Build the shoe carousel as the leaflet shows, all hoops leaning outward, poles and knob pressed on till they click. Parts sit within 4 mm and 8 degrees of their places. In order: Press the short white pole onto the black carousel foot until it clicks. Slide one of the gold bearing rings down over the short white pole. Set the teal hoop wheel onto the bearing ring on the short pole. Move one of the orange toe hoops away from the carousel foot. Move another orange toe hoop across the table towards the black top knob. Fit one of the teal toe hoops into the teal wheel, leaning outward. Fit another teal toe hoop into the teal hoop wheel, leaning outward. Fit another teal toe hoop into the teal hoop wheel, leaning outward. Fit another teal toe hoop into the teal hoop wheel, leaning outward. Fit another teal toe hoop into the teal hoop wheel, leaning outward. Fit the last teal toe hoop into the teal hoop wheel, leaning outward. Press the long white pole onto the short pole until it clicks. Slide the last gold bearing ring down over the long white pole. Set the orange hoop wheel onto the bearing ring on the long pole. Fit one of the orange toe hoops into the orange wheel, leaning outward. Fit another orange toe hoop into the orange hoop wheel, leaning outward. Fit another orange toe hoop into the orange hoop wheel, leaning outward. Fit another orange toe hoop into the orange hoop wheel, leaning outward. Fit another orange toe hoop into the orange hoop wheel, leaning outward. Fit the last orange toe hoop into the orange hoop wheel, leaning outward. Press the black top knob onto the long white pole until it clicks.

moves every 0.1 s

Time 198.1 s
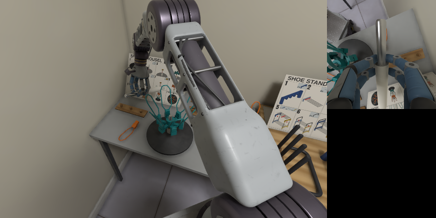C544 R462626413485595472423506564010t518488645i518514645m482521645r482480645e501528349 E481544

R495442494494501519500
R498442491494500519500
R502443487494501518500
R507446482493501518500
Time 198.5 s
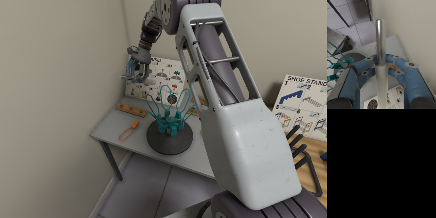C545 R460603409461585465424491565010t518488645i518514645m482521645r482480645e509517345 E481544

R513448477492502517500
R521453474491503517500
R526460471490504516500
R532471470488506515500
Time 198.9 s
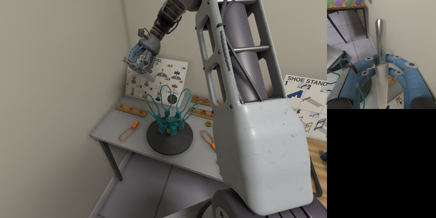C544 R467583399440569459430481569010t518488645i518514645m482521645r482480645e520504338 E481544

R536482470487507514500
R538493473486508513500
R538502477486509512500
R537511482486510511500
